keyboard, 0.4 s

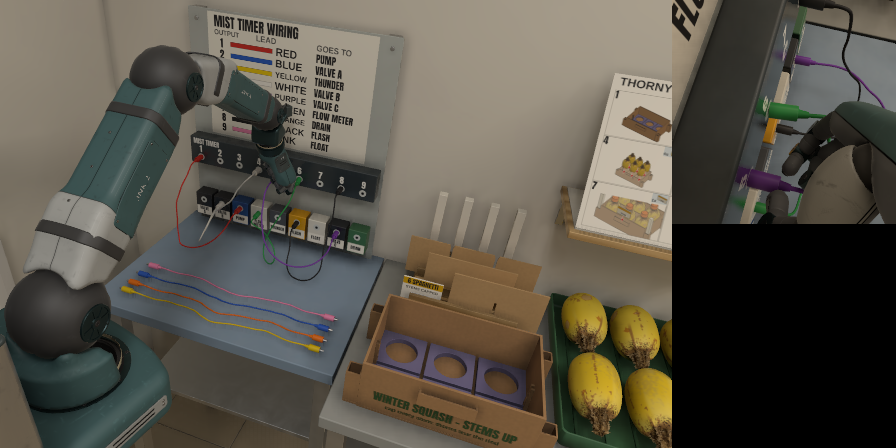R -110 571 1124, -35 68 65, 64 68 -36, 8, tips 18 31 106, 18 65 108, 6 44 74. Camera 779, 4 52 85, 100 -9 0

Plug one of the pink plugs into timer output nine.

> a6 r28 s48 q2 l1 x1 index 0 -1 0
